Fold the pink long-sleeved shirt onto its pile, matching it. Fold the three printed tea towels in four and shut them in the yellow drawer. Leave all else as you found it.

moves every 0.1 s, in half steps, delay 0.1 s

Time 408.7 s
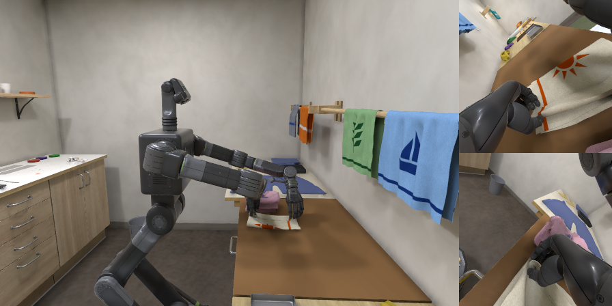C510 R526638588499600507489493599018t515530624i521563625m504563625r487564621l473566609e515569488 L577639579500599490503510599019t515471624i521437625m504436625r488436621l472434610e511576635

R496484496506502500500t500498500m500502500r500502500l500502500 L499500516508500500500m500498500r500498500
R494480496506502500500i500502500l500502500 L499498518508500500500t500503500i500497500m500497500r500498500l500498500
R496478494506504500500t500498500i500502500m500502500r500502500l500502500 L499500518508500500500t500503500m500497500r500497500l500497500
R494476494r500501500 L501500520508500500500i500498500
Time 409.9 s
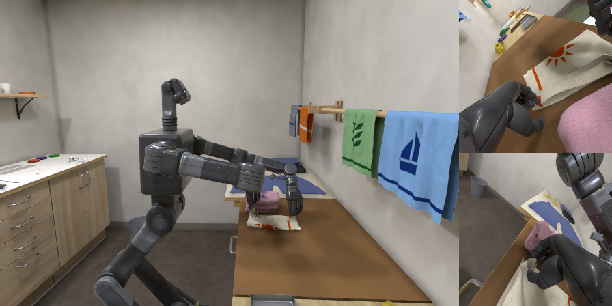C510 R525625584501599516504484599029t515525624i521569625m504569625r487569622l472571609e516560478 L579639592500600500503500600031t515476624i521430625m504430625r488429622l472427610e511573638

R494468470504518500500t500499500i500501500m500501500r500501500l500501500 L501488512i500499500
R496472466504522500500 L502486504498494500500
R498474460504526500500t500499500i500501500m500501500r500501500l500501500 L502482502496490500500
R499476454504530500500 L502476500496486500500
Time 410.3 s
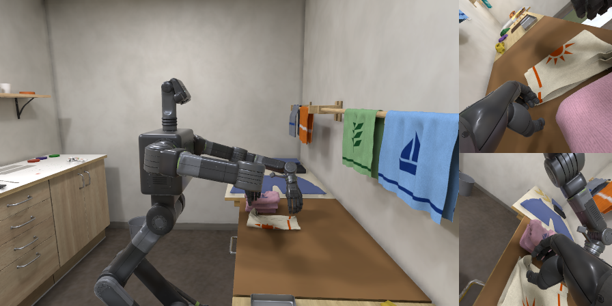C510 R525619579504598517517482597030t515524624i521570625m504570625r487570622l472572609e515558470 L579638595500600499502501600032t514476624i521429625m504430625r488429622l472427610e511572639

R501476448504532498500t500499500i500501500r500501500l500501500 L500470500496486498500t501501500m500499500r500499500l500499500
R505478442504532498500 L500462498494486498500
R504480436506532498500t501499500m500501500l500501500 L502458500494486498500t500501500
R506480430506530498500e464514436 L502452498494488500500
